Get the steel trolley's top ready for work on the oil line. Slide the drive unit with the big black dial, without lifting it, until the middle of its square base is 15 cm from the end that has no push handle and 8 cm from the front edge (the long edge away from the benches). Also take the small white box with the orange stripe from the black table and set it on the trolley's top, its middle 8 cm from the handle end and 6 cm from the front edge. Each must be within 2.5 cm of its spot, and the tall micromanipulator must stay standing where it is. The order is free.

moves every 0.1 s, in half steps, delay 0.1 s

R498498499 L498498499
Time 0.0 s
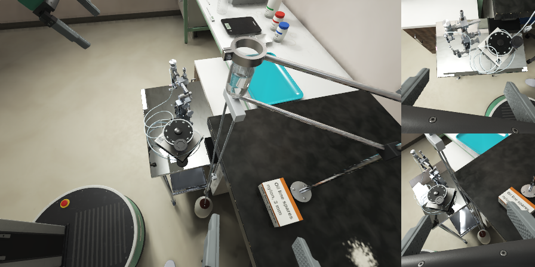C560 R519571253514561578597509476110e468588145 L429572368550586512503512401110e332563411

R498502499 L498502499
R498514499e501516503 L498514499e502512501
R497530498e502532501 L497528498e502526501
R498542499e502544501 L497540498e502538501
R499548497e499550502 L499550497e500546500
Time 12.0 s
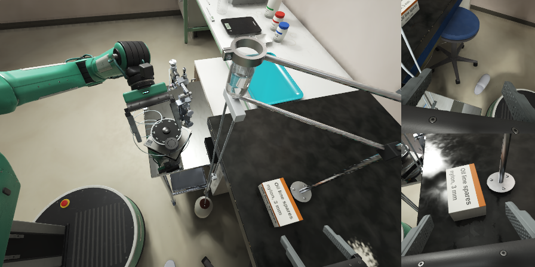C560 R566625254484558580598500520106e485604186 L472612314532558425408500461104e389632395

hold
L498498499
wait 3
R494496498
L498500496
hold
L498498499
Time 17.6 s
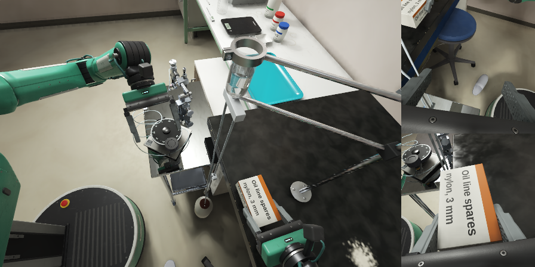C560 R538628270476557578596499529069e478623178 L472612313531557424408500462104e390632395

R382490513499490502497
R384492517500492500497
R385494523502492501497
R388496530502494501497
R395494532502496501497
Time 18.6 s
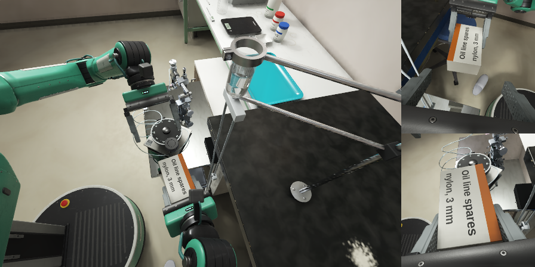C560 R486626285469557576592500538069e468637167 L472612313531557424408500462104e390632395

R479496510
hold
hold
R499498497502500501497
R498498499502500501497
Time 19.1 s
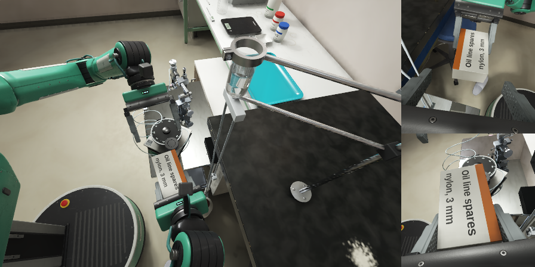C560 R482626287469557576592500538069e468638169 L472612313531557424408500462104e390632395

R498498499500500500497 L498500496
R498498499500500500497 L502506487
R498498499500500500497 L505514475500500500497
R499498497500500500497 L510524461
R499498497501500498497 L513532453500498500500
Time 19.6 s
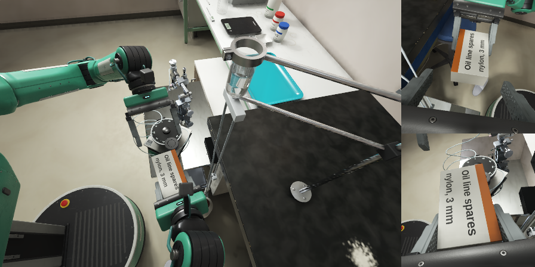C560 R482626287469557576592500538069e468638169 L473614309531557424408500462101e391633394

R498498499501500498497 L513534453e522528471
R498498499500500500497 L512528457
R498498499500500500497 L512524462
R498498499500500500497 L510522468500500500497
R497498498500500500497 L509520472500500500497
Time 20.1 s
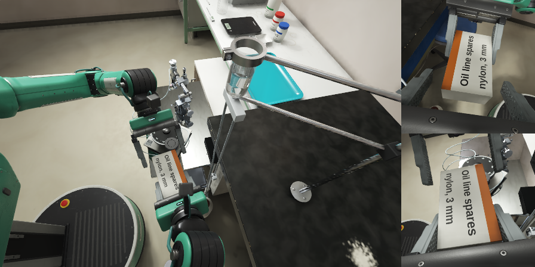C560 R483626287469557576592500538069e468638169 L477623298532557425408500461100e396639388

R498498499500500500497 L510518475500500500497
R498498499500500500497 L507514478
R498498499500500500497 L505510482501500498497
R498496499500500500497 L502506489
R498498499500500500497
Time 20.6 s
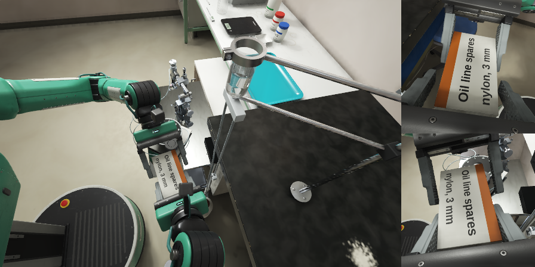C560 R482626287469557576592500538069e468638169 L479627293532558425408500461092e399642384

R498498499500500500497
R498498499500500500497 L498498499500500500497
R498498499501500498497 L498498499500500500497
R498498499503500499497 L498498499500500500497
R498498499502500501497
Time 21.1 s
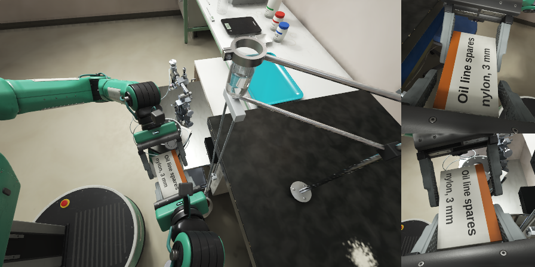C560 R483626287469557576592500538069e468638169 L479627292532558425408500461086e399642383

L498498499500500500497
hold
L498498499500500500497
hold
L498498499500500500497
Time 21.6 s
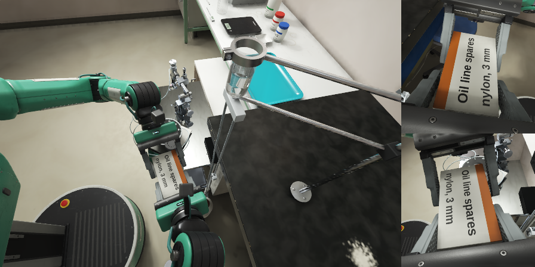C560 R483626287469557576592500538069e468638169 L479627292532558425408500461080e399642383

hold
L497498501500500500497
hold
L498498499500500500497
hold
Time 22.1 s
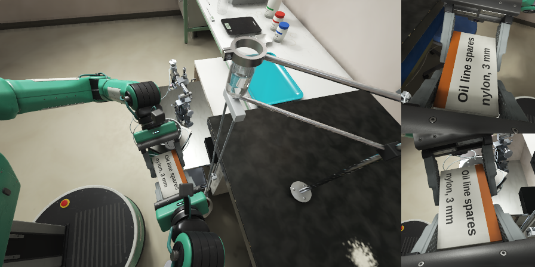C560 R483626287469557576592500538069e468638169 L479627293532558425408500461071e399642384

L498498499500500500497
hold
R498498499500500500497 L498498499500500500497
R498498499500500500497
R498498499500502500497 L498498499500500500497
R498498499500502500497 L498498499500500500497
R498498499500500500497 L498498499501498498497
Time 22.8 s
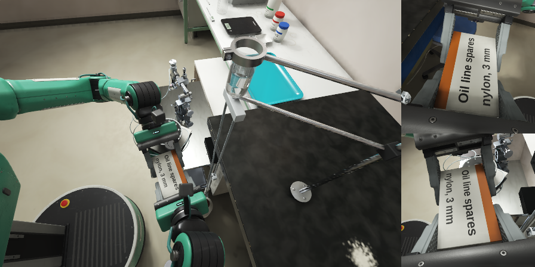C560 R482626287469557576592500538069e468638169 L479627292531557424408500462069e399642383

R498498499500500500497 L498498499501498498497
L498498499500500500497
R498498499500502500497 L498498499500500500497
R498498499500502500497 L498498499500498500497
R498498499500500500497 L498498499500498500497
hold
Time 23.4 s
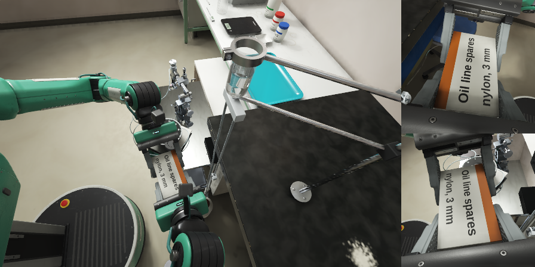C560 R482626287469557576592500538069e468638169 L479627292531558425408500461069e399642383

R498498499500502500497 L500498500500500500497
R498498499500502500497 L498498499500500500497
R498498499500500500525 L498498499501498498497
L498498499501498498497
hold
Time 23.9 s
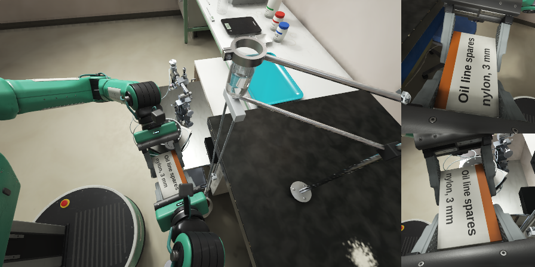C560 R482626287468557576592500538077e468638169 L479627292532558425408500461069e399642383

hold
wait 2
L498498503
R502492489 L491496516
R508484474500502500500 L482496534498498499500
R516470455500504500500 L470492557498490499500
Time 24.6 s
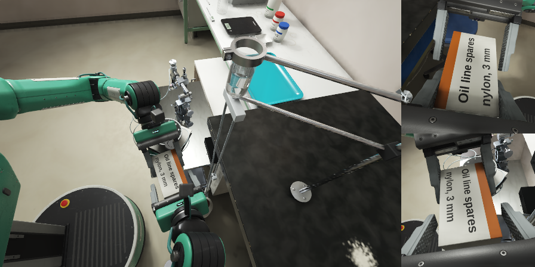C560 R483626286468557576592500538094e468638168 L479627294532558425408500461069e398642384

R519460440500508500500 L460488579498482499500
R523454428498514499500 L454488592498474499500
R524452422500520500500 L453488594497468498500
R523456428500522500500 L453490589497464498500e379470543
R517464439500522500500 L454492585497462498500
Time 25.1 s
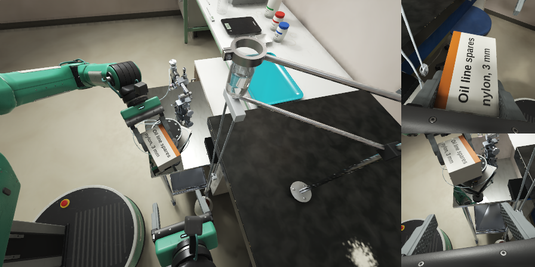C560 R488616270477557579596500528094e466632155 L469625315547556431417500444069e374637398

R512474457500516500500 L456494582497462498500
R508482471500512500500 L457494580498462499500
R502490487 L460496572498468499500e393410526
R499496494 L465498558498474499500e411428514
L467498552500476500500e431496487
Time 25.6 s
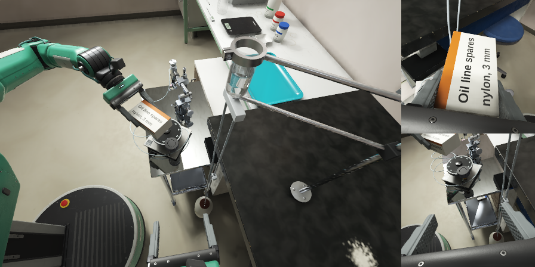C560 R491609259488557581599500515094e463628145 L458623337568553450441500420069e342620407

L460502565500472500500e431570455
L448506583500464500500e420592433
L442512596502460501500
R498498499 L438514601501460503500
L443522601499462504500
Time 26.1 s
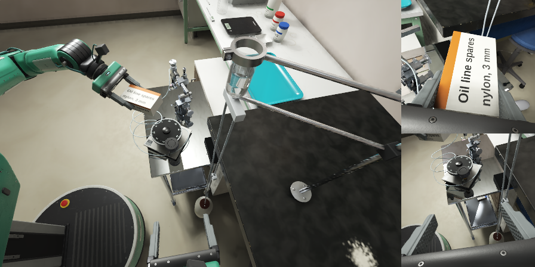C560 R491609260488557581599500515094e463628145 L447624356580553471465500406069e321631395

L451530600501462506500
L464538594502460504500e462532450
L478546589501460503500
L495556579499462504500
L510564567499464504500
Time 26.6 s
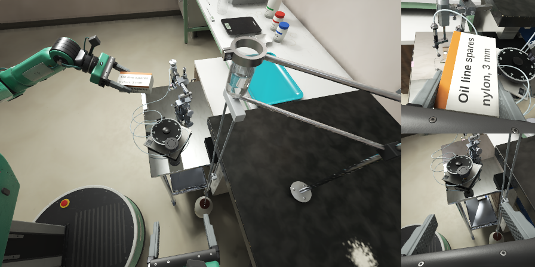C560 R491609259488557581599500515094e463628145 L436632382583556500500500400069e307643380

R498498499 L518566548499472502500
L520566531500480500500
L519560515500488500500
L517554507500492500500
L515546503
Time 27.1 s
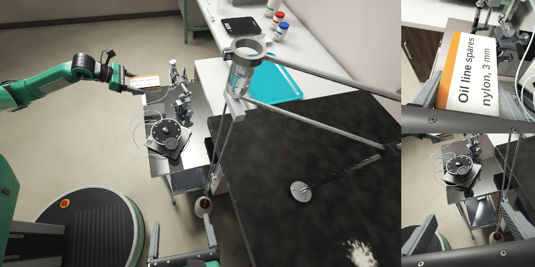C560 R491609260488557581599500515094e463628145 L440650394580557519523500403069e310651374

L512538501500498500500
L510532500e507510493
L511528498e508508496
L509522497e508508496
L508516498e508508496
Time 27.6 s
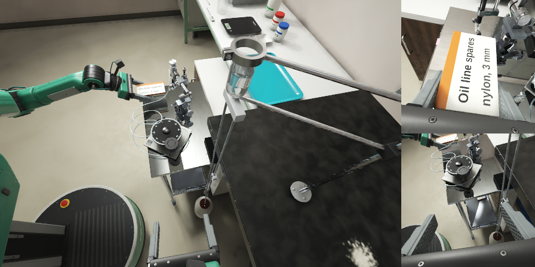C560 R491609259488557581599500515094e463628145 L444661395579557520525500403069e313656370

L506510499e507506497
Le504502501
hold
hold
hold
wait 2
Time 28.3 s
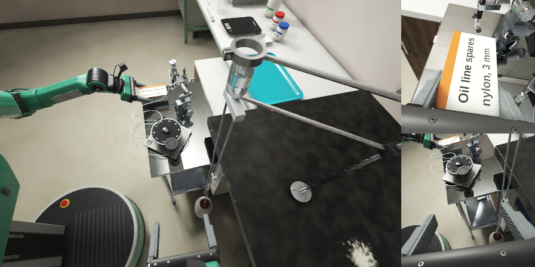C560 R491609259488557581599500515094e463628145 L446663395579557520525500403069e314657370

R501498498
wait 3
L498500499
L498504499
L499508497
L499508497
